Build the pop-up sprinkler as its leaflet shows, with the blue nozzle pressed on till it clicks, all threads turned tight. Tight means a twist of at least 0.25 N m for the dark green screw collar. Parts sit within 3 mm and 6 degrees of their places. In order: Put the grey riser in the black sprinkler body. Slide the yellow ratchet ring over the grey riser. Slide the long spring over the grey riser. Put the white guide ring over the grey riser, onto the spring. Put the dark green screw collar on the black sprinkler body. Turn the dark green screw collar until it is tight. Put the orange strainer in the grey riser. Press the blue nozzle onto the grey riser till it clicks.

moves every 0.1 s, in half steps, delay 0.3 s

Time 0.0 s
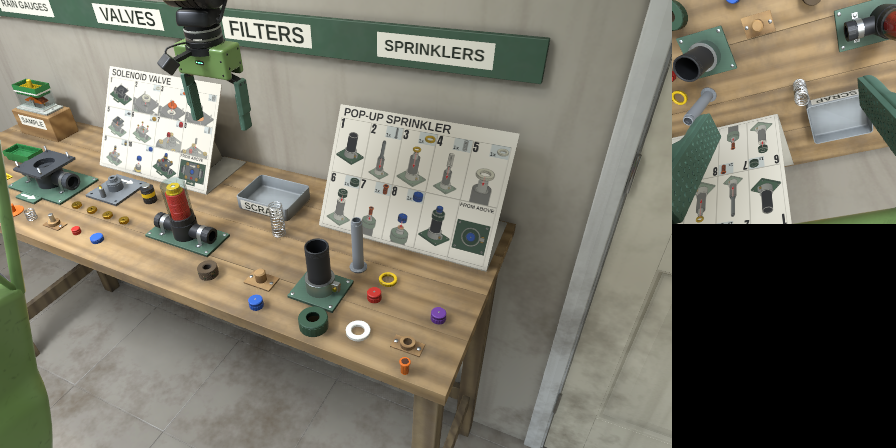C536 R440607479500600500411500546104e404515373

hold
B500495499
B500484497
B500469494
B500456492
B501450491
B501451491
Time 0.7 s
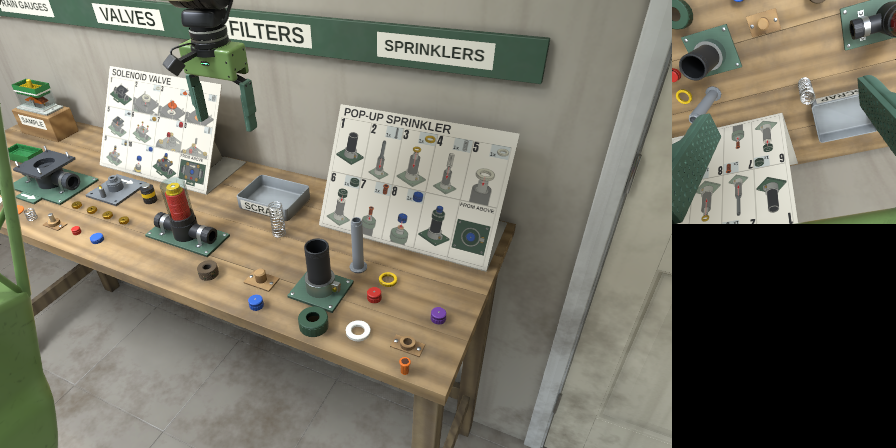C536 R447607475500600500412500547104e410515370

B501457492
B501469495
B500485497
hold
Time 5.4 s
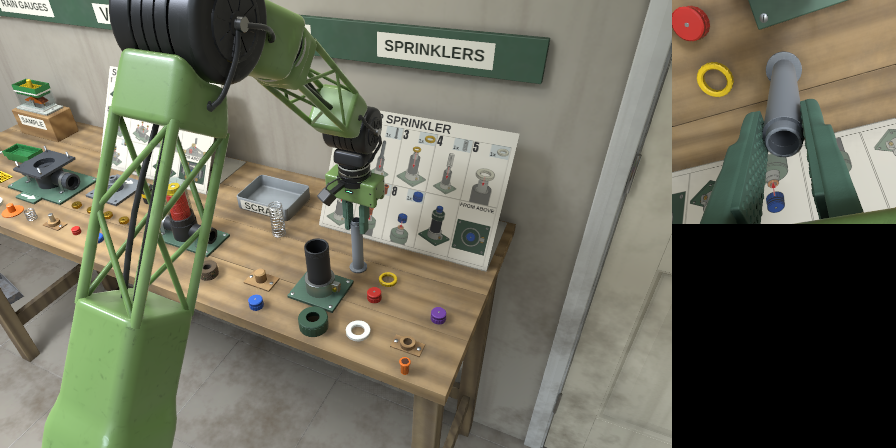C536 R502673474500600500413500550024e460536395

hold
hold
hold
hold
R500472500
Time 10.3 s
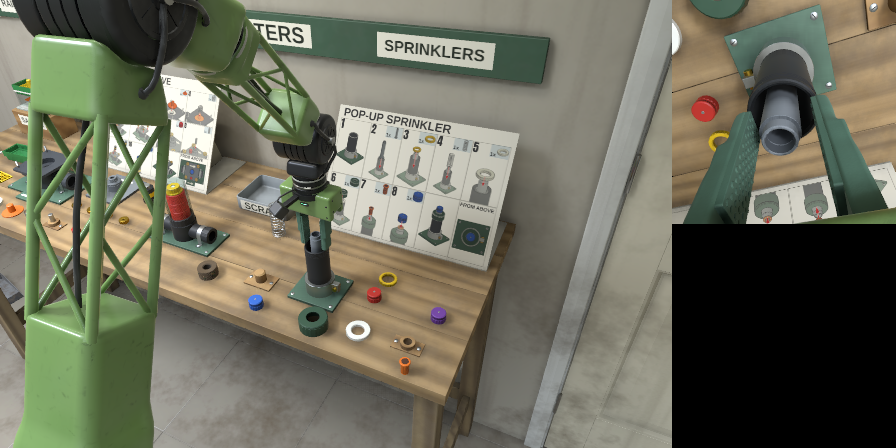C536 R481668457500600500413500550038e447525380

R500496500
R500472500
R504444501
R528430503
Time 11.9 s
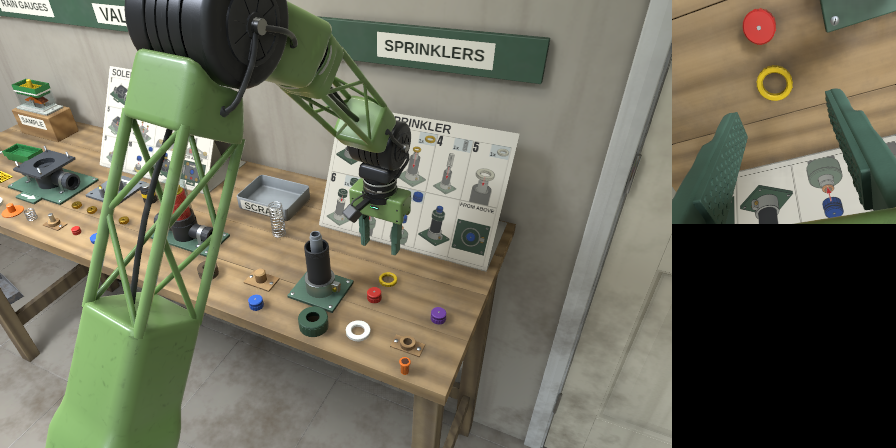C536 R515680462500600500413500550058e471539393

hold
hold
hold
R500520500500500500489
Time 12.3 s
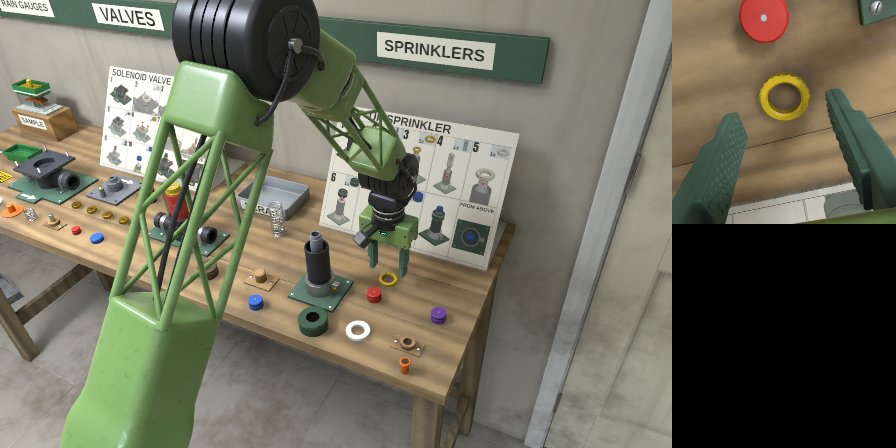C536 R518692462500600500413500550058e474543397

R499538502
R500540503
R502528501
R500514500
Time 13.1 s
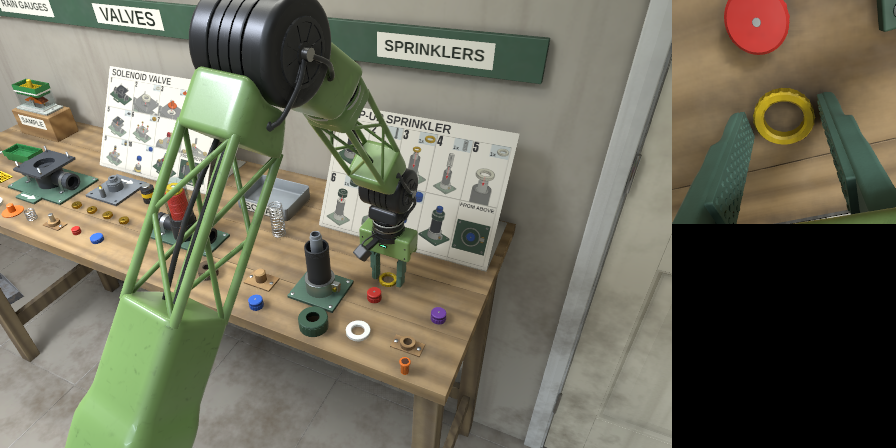C536 R518700462500600500413500550047e477546401

R500500500
hold
hold
hold
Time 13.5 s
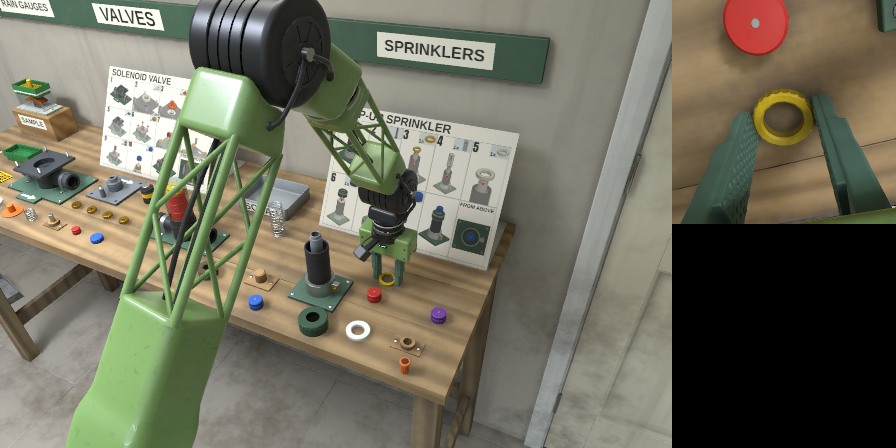C536 R517699462500600500413500550038e477546401

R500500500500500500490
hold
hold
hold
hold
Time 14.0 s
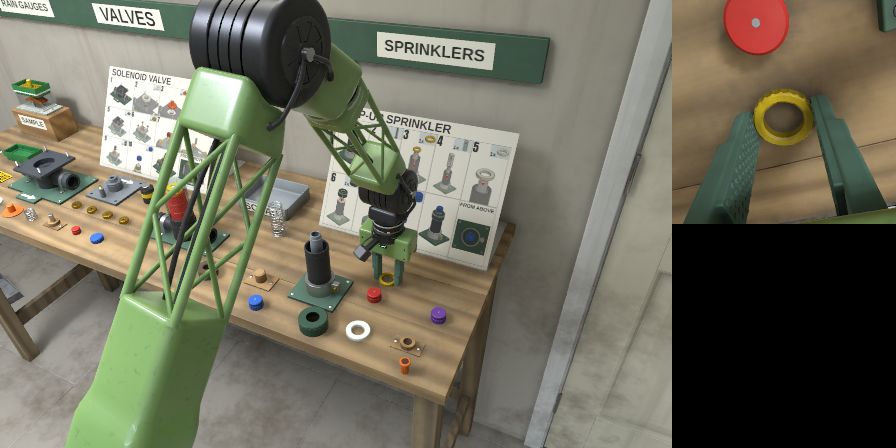C536 R518700462500600500413500550037e477546401

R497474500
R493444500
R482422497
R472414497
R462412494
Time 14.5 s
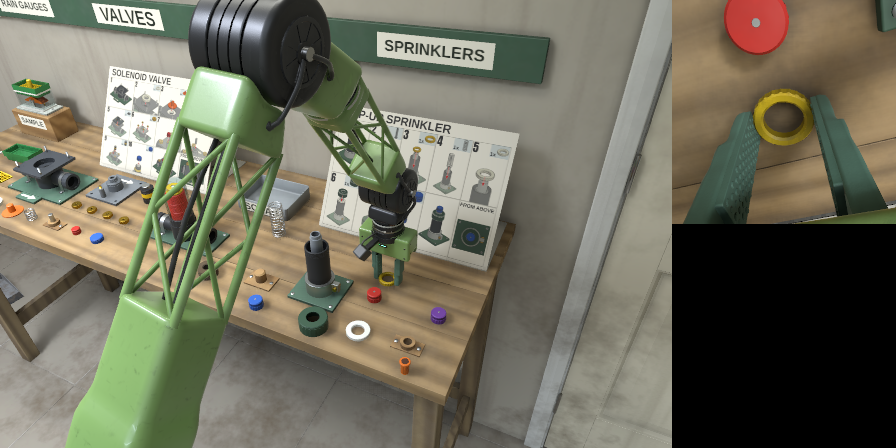C536 R517698462500600500413500550037e476545400

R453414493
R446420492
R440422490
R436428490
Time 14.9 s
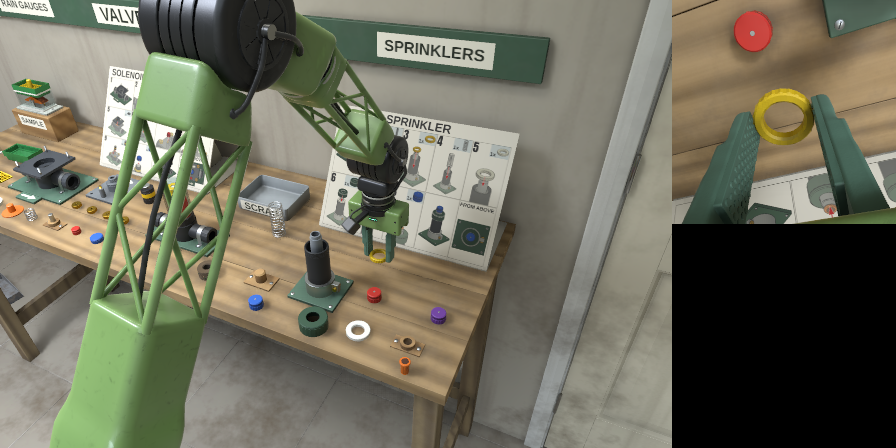C536 R510677461500600500413500550038e464534388

R430434490
R423444490
R420458488
R437492491
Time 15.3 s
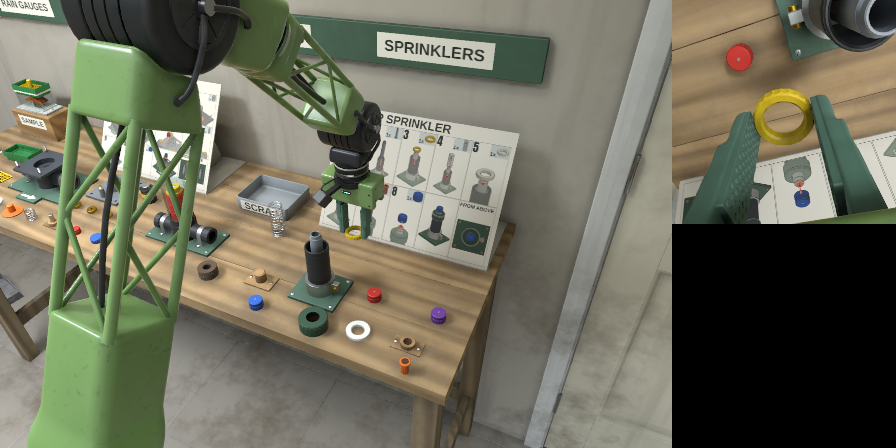C536 R497661459500600500413500550037e452525378

R464522495
R484524501
hold
hold
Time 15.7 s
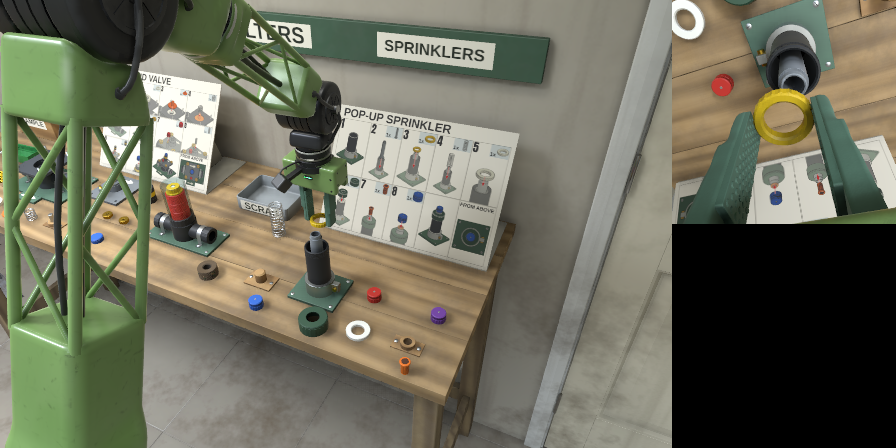C536 R482655457501600500413500550037e444522373

hold
R500512500
R500522500
R502528501
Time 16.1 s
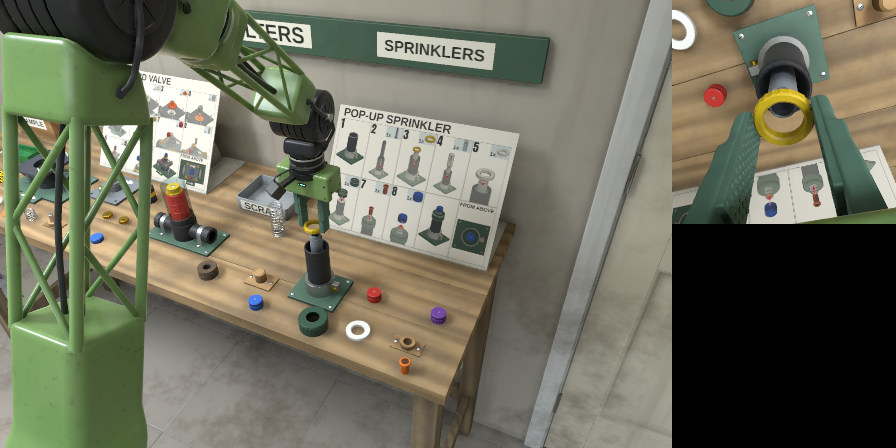C536 R481657457500600500413500550037e444522374

R501526498
R500526500
R500526500
R500526500
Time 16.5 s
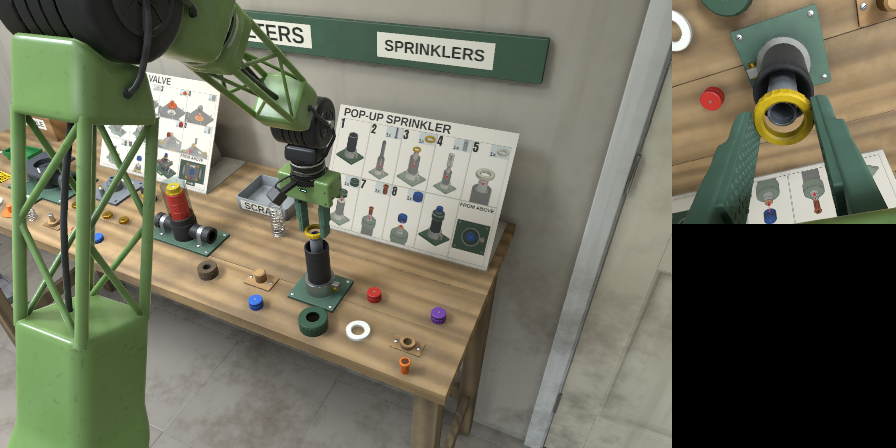C536 R481662457500600500413500550037e446524377

R500522500500500500510
R500514500500500500507
hold
hold
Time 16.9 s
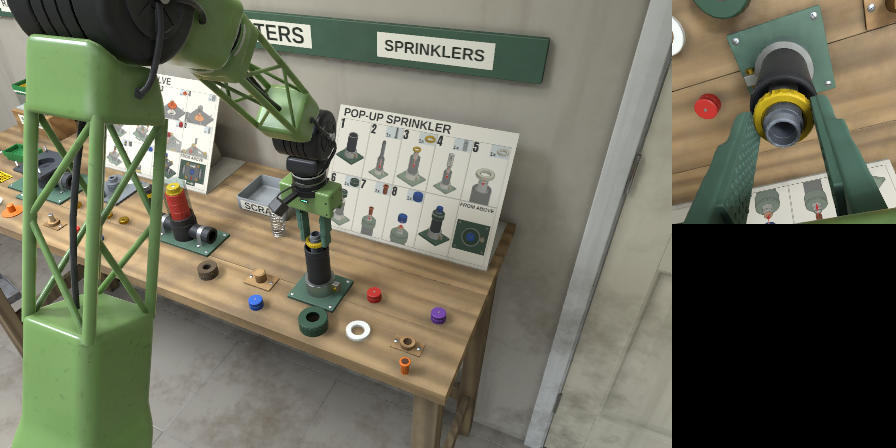C536 R481667457500600500413500550037e447525380

hold
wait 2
R500468500
R496436505
R484424528
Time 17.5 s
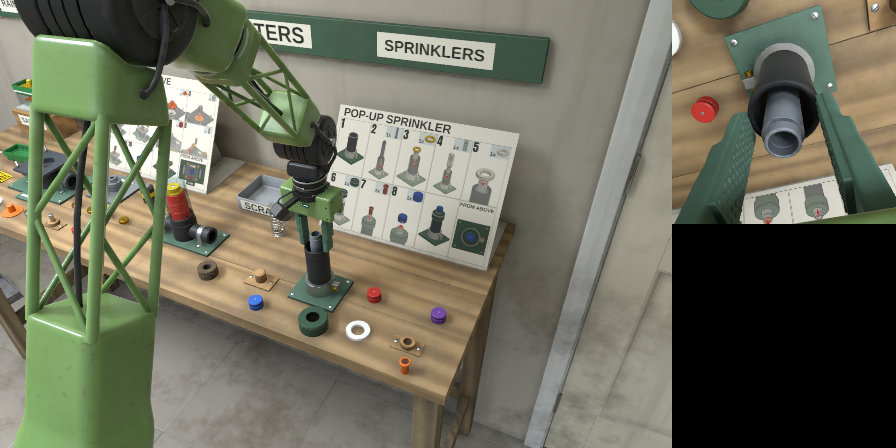C536 R481669457500600500413500550044e447525380

R470436557500502500507
R457464582
R449490592500500500500
R449516599
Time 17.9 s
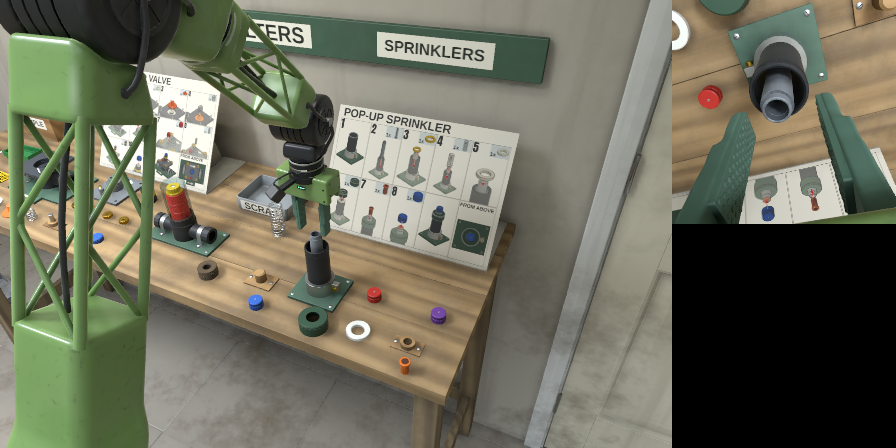C536 R479656461500600500413500550044e443523376

R449524596
R450532595
R452542592
R455548588
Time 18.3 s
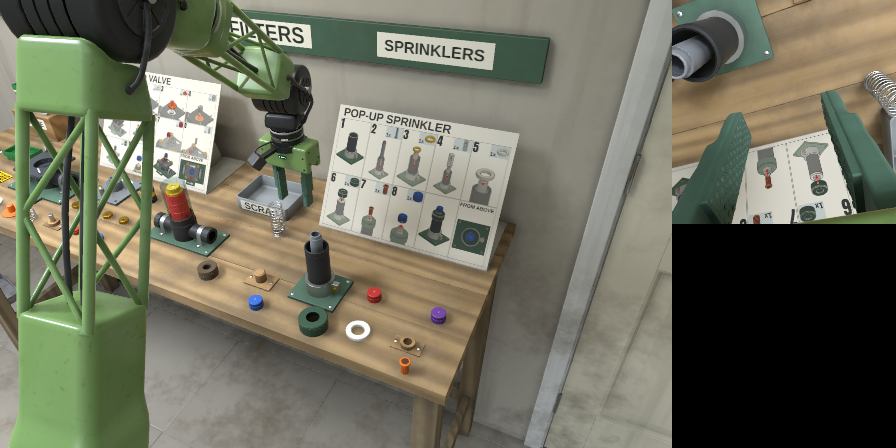C536 R468655481500600500414500550051e439529391

R457554582
R466556562
R477550541
R490528520
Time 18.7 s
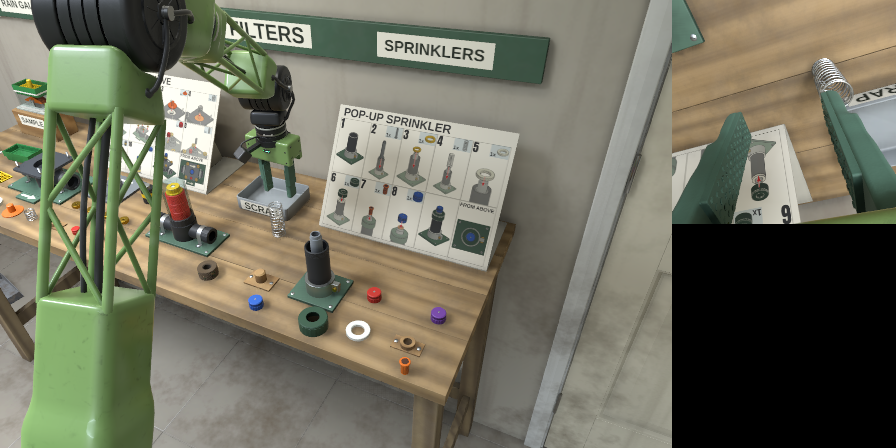C536 R458664501500600500414500550051e437539408

R497510508
hold
hold
R501518498500500500490
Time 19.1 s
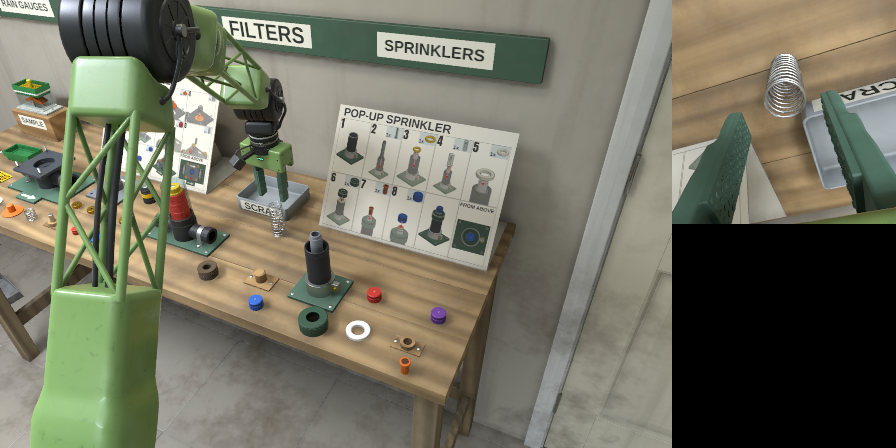C536 R454673509500600500414500550051e436544415

R501536498
R502538501
R500528500
hold
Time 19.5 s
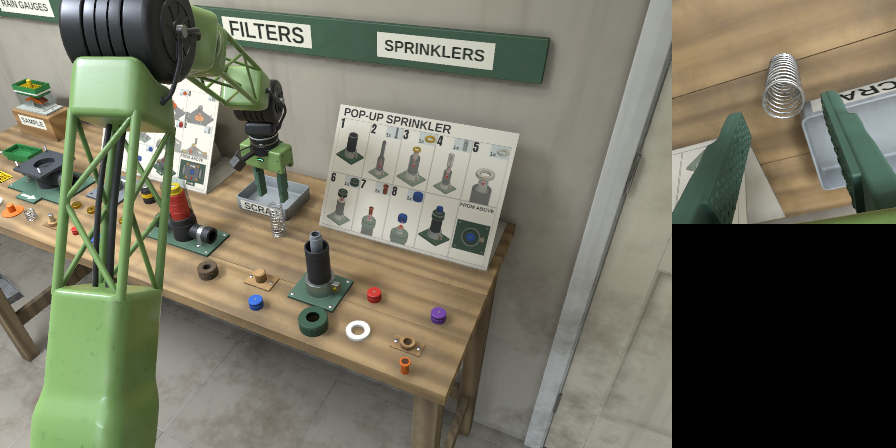C536 R454675508500600500414500550043e436545416

R499506502
hold
R500500500500500500489
hold
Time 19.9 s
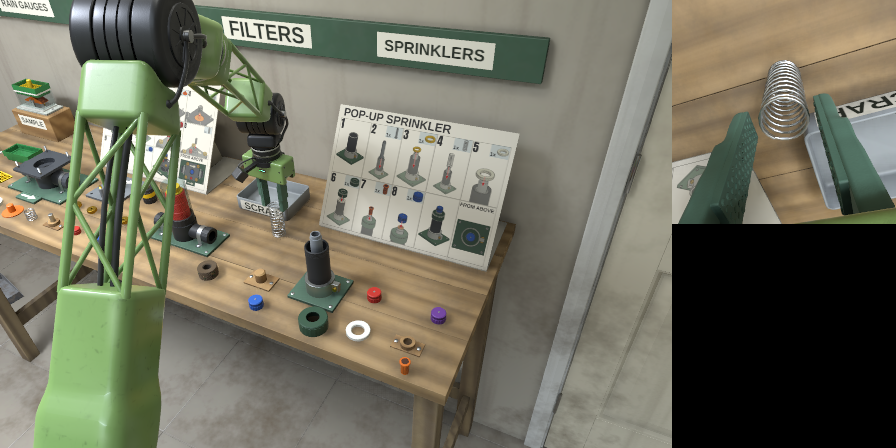C536 R454680509500600500414500550041e437547418

hold
hold
hold
R500500500500500500496
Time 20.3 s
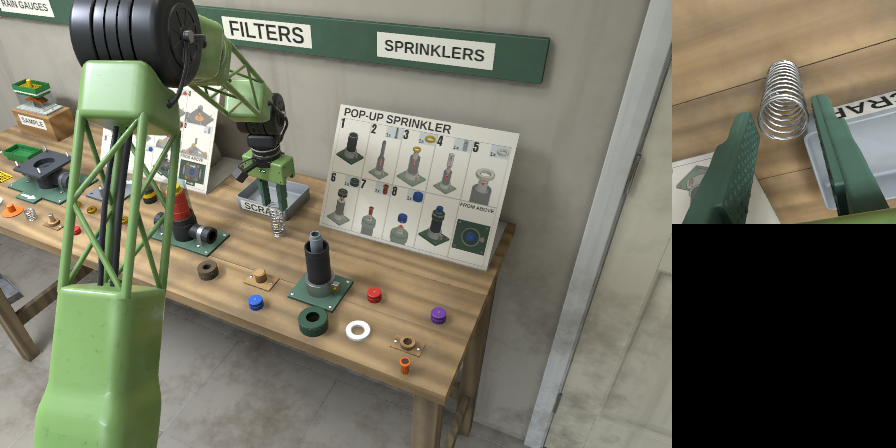C536 R454680509500600500414500550033e437547418

hold
hold
R502474497
R504444491
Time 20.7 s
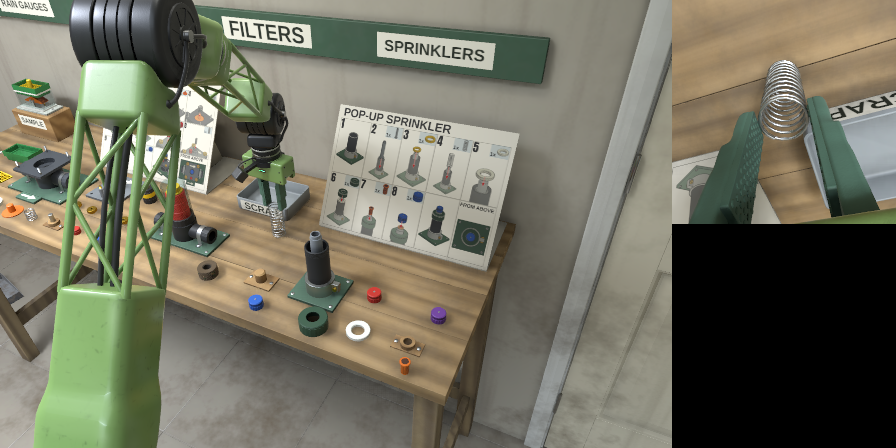C536 R454680509500600500414500550033e437547418

R512424474
R521420461
R529420447
R532426439
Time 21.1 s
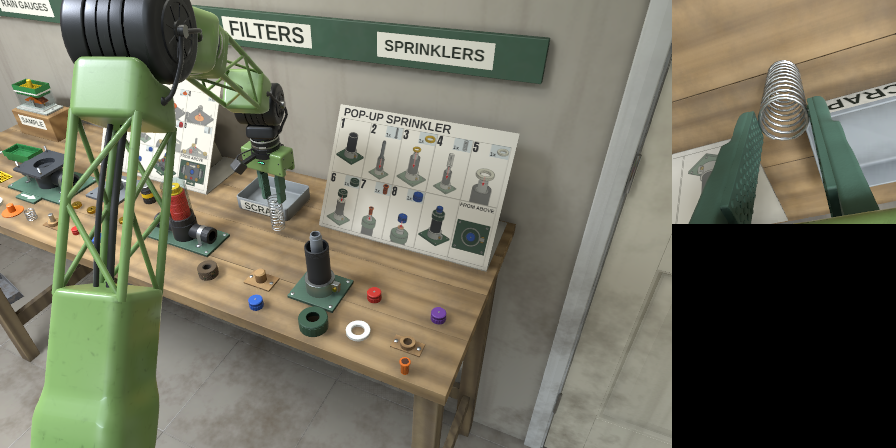C536 R454672507500600500414500550033e436544415

R534434433
R537438430
R539444427
R540448425
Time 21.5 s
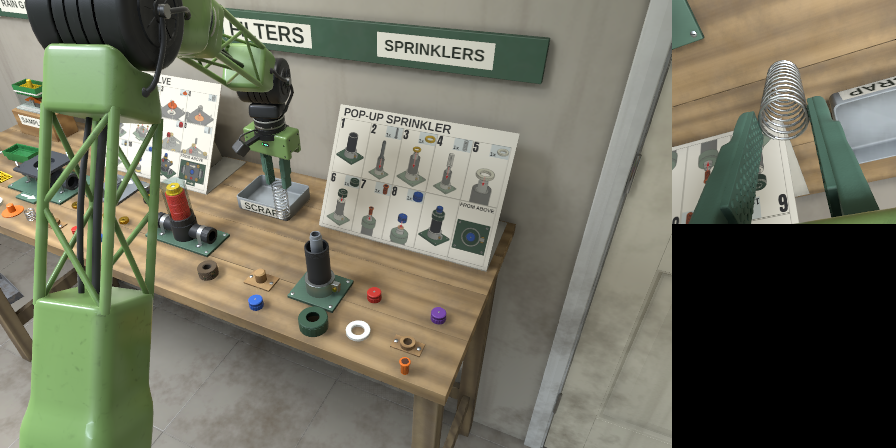C536 R462654493500600501414500550033e438532396

R541452421
R542454419
R543462418
R542472419
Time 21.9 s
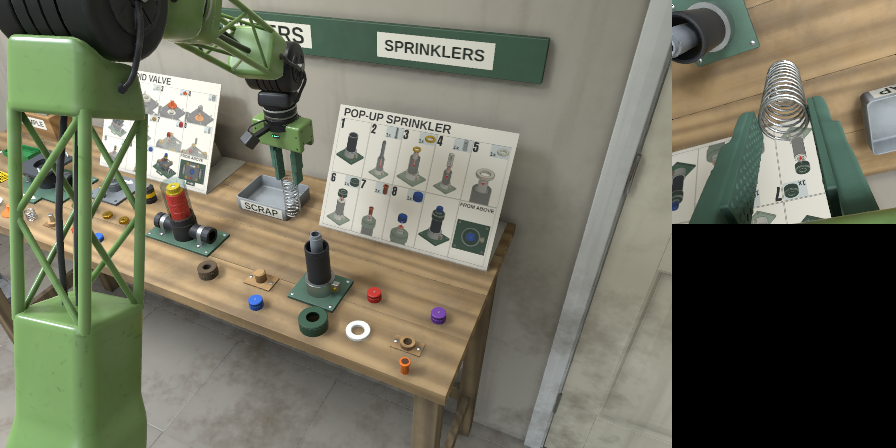C536 R471642477500600501414500550033e439524380

R534492433
R525508453
R514510478
hold
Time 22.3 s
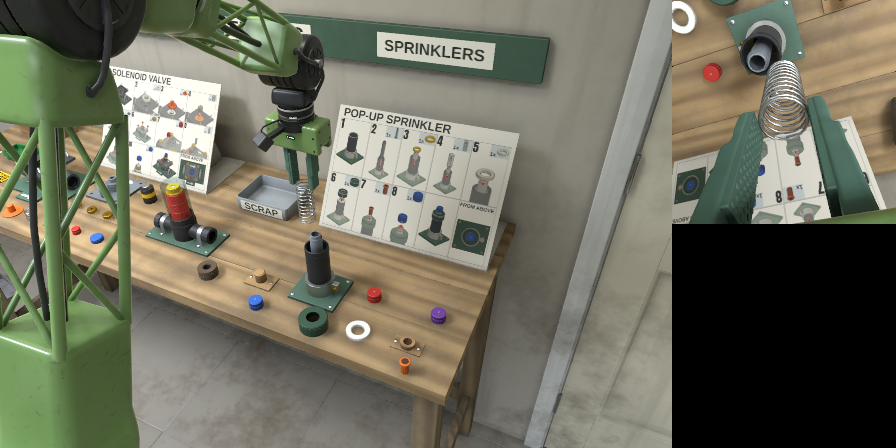C536 R479636460500600501414500550033e440518366

R500500500
hold
R500502500
R500510500
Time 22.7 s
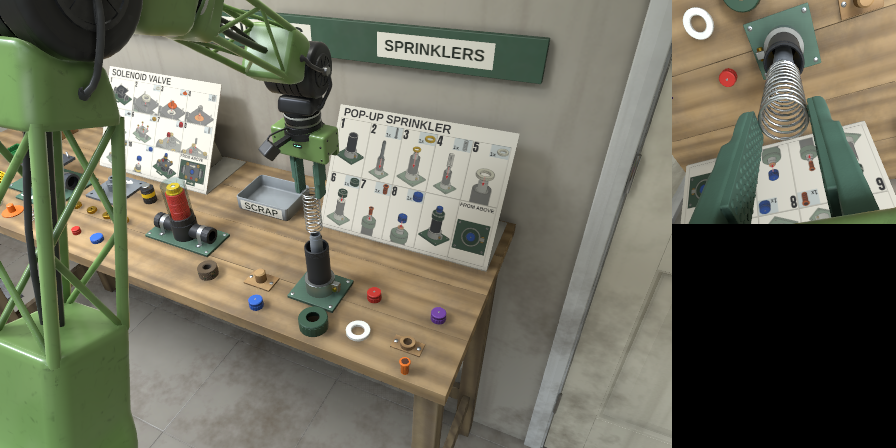C536 R481638457500600500414500550033e440518364

R500520500
R502526501
R500528500
R500542500
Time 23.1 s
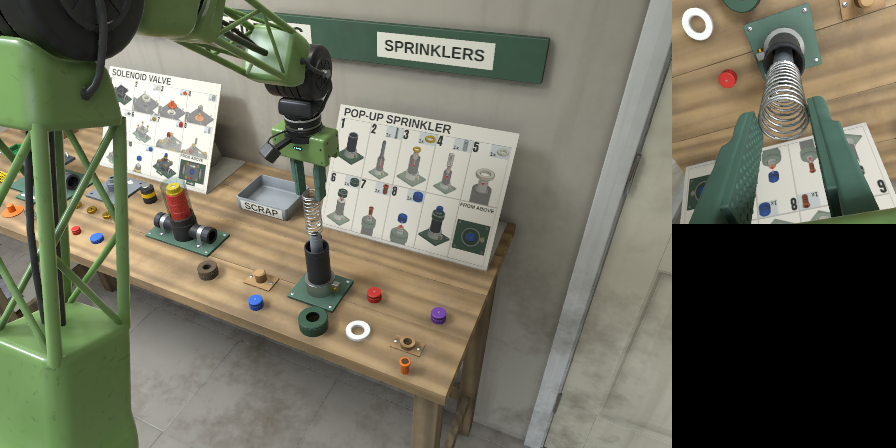C536 R481640457500600500414500550033e440518365

R500556500
R502568501
R498572499
R500572500
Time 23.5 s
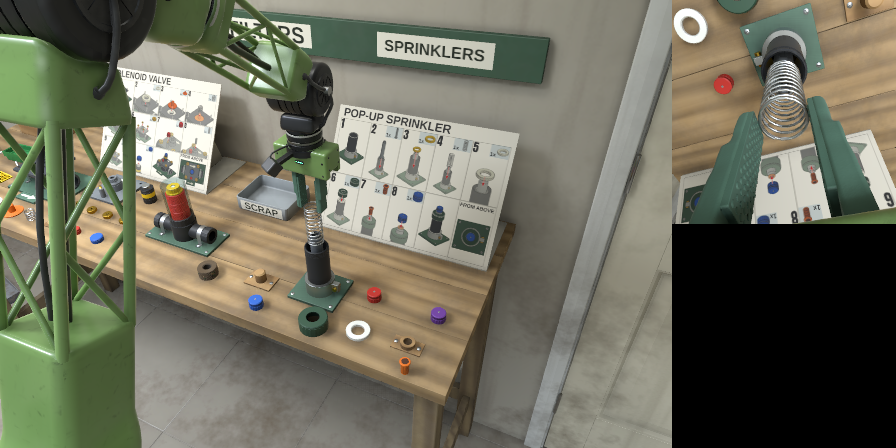C536 R481649457500600500414500550033e442520370

R500568500
R500550500
R500532500
R498514499
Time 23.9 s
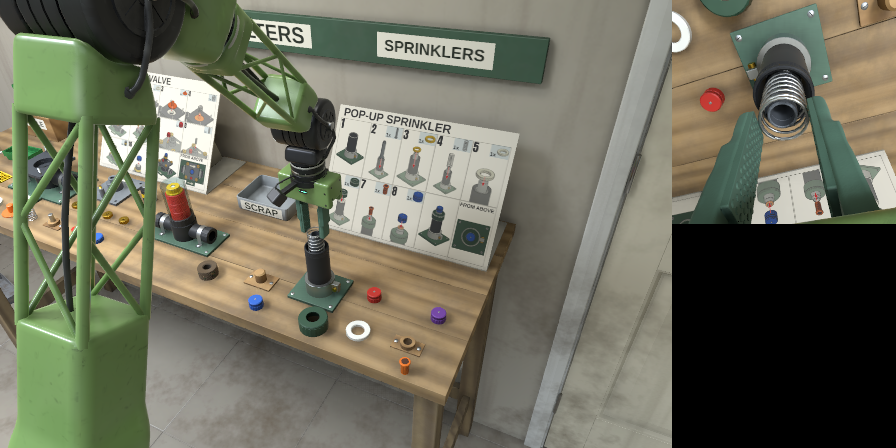C536 R481665457500600500414500550033e446524378

R500506500500502500510
R500500500500502500504
R500498500500500500500
hold
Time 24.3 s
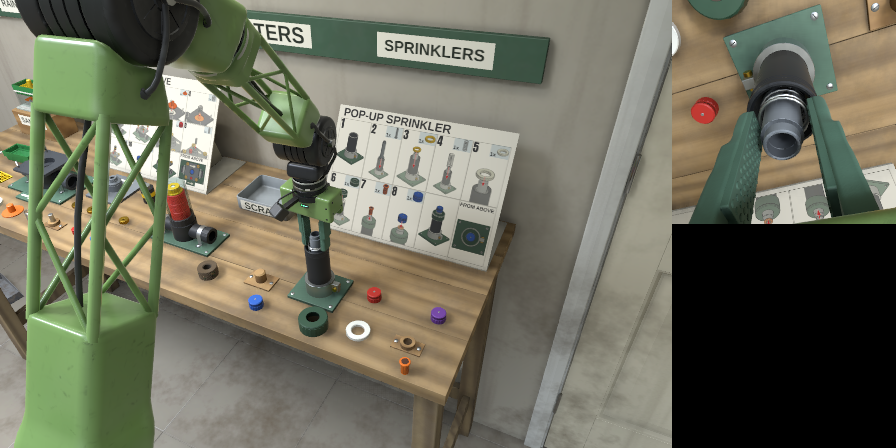C536 R481669457500600500414500551033e447526381

hold
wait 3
R500472500
R504442495
R516430472
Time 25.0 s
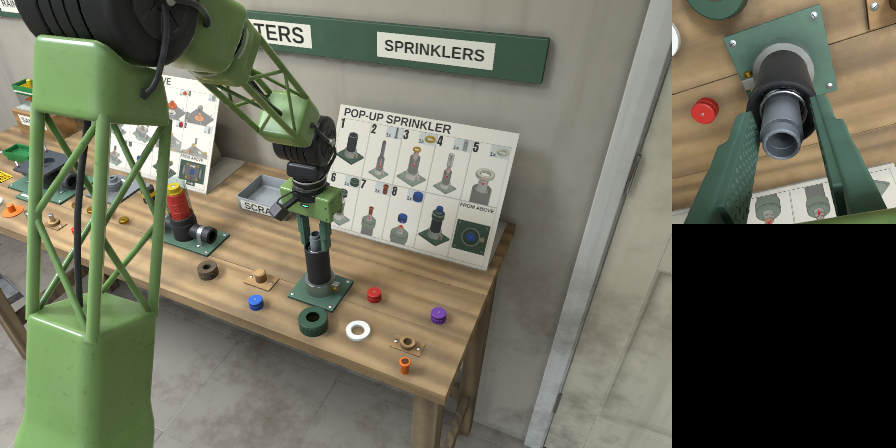C536 R481669457500600500414500551037e447526381

R531440451500500500531
R543474432
R548510421
R550540425
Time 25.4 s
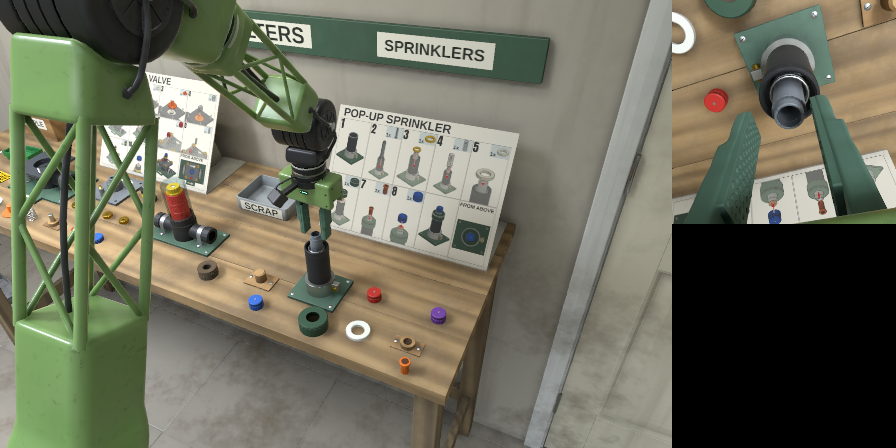C536 R483658453500600500414500551037e445521370

R544558431
R536576442
R530586453
R523592465
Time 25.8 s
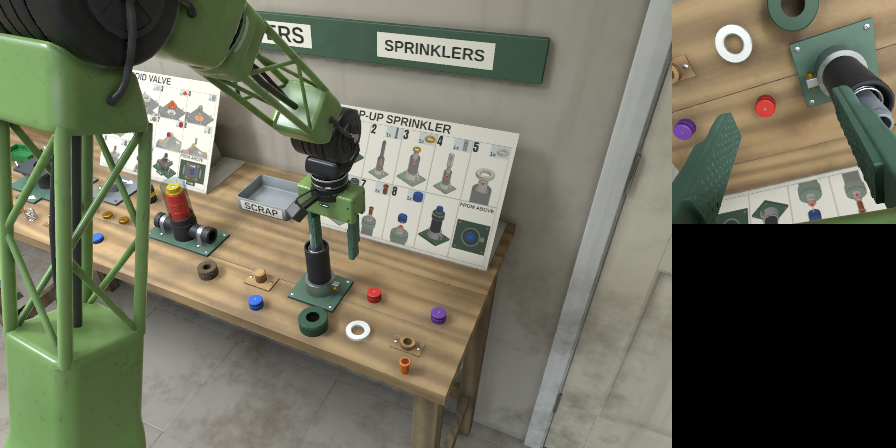C536 R494661437500600501414500551068e450520364

R516596475
R509584484
R503562492
R501534498
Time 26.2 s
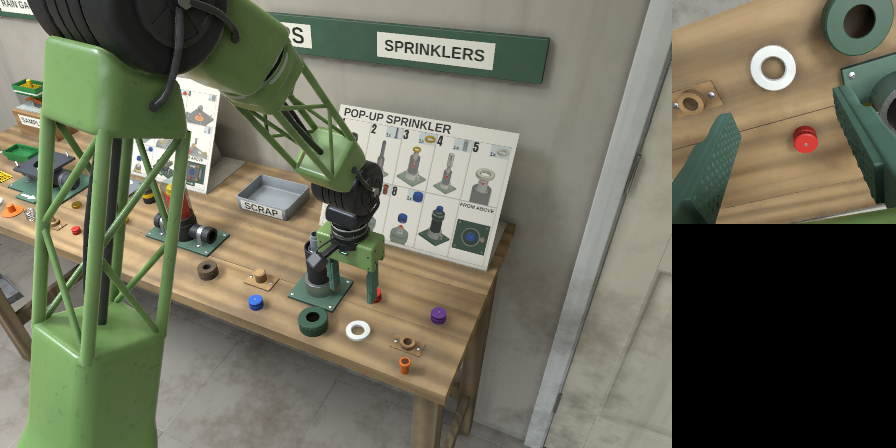C536 R500680428500600500414500551068e461525372

hold
hold
hold
R499518502500500500488
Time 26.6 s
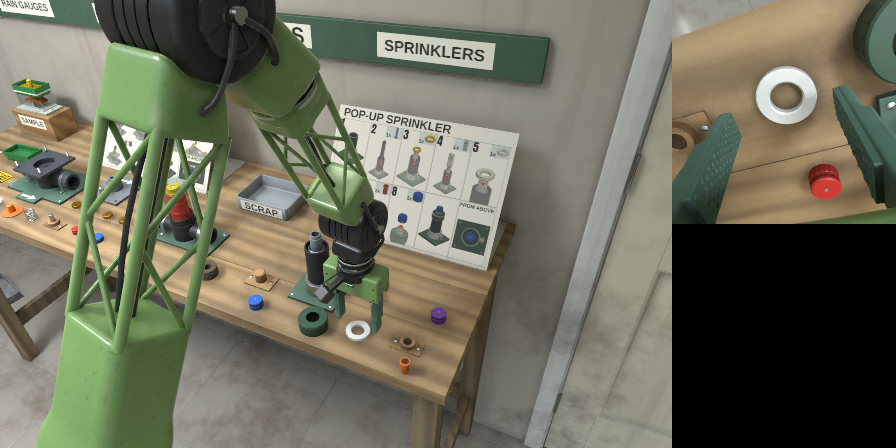C536 R501692426500600500414500551068e465529378

R498536503
R498538503
R498528499
R500514500
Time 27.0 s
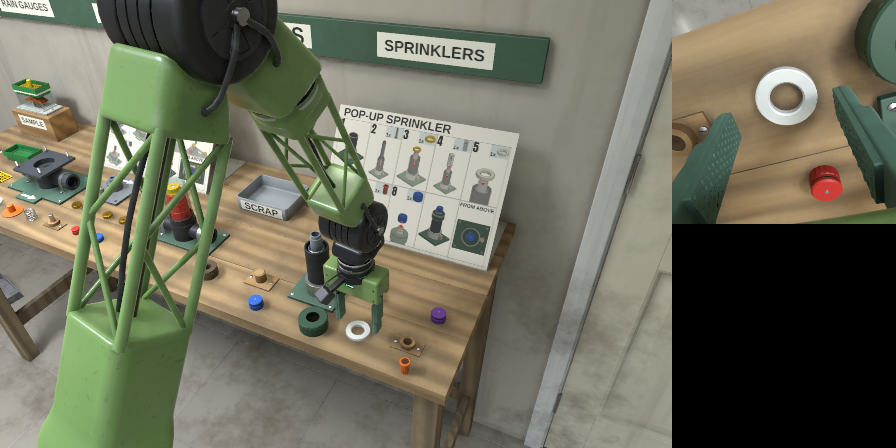C536 R500694426500600500414500551061e467531381

hold
R500500500
R500500500500500500484
hold
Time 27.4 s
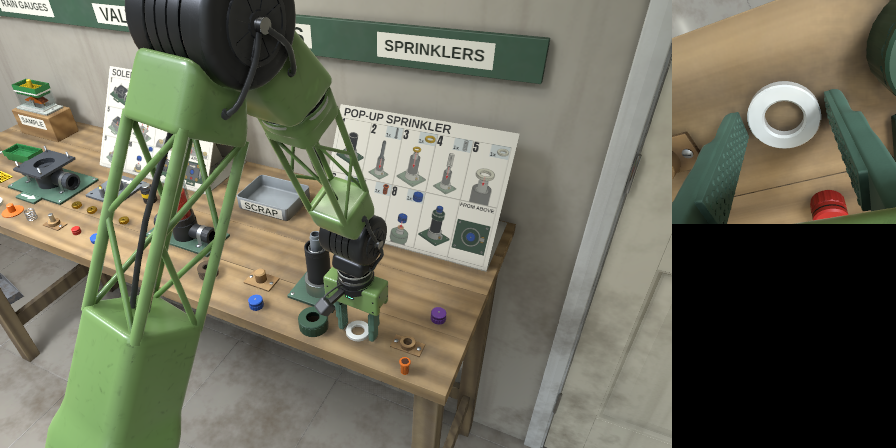C536 R500699427500600500414500551056e469533383

R500500500
hold
hold
hold
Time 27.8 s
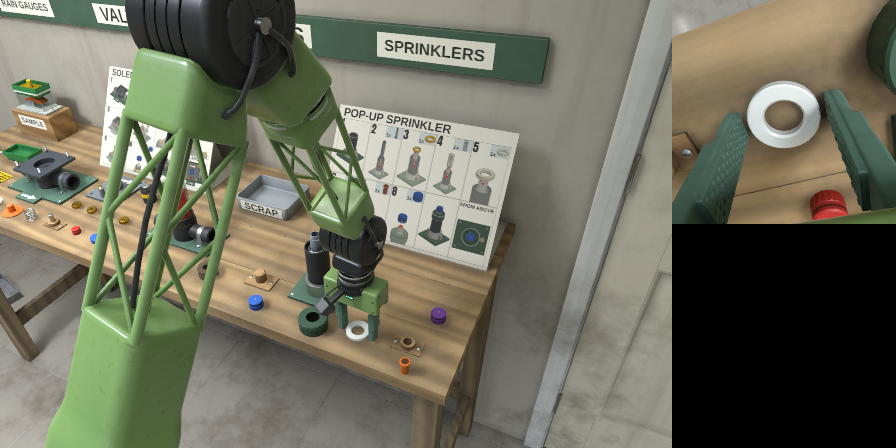C536 R500699426500600500414500551056e469533384

hold
hold
R500500500500500500492
hold
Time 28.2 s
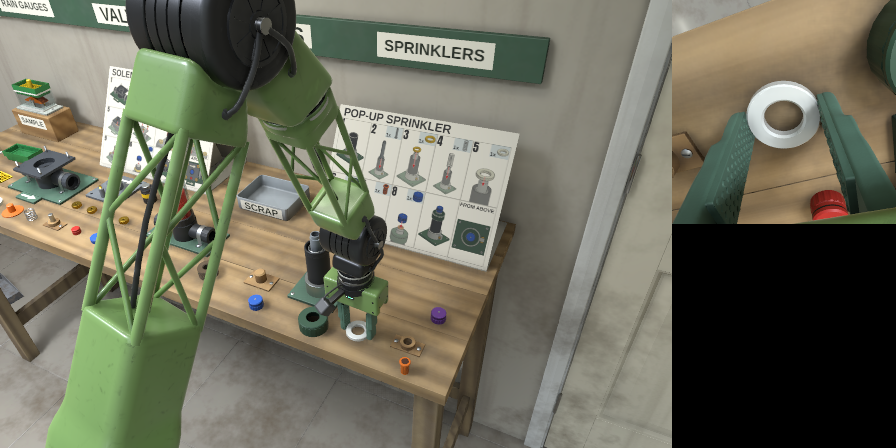C536 R500699427500600500414500551046e469533384

hold
R500474500
R499444502
R495420506
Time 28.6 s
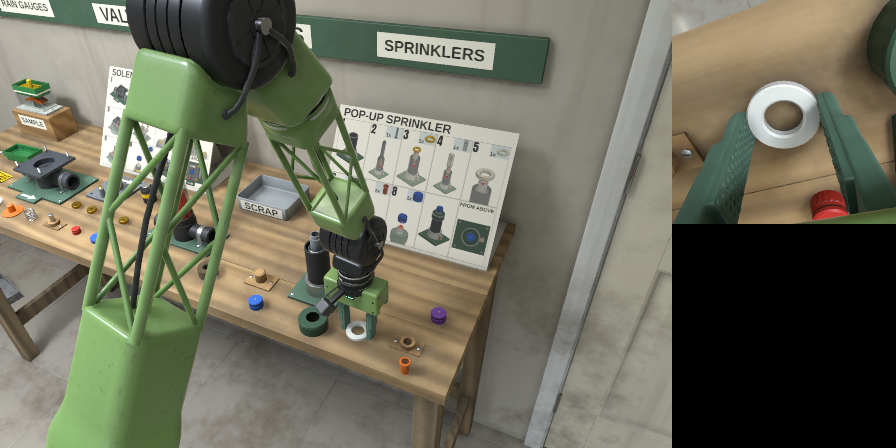C536 R500699427500600500414500551045e469533384

R491412516
R485406524
R479408532
R475418541
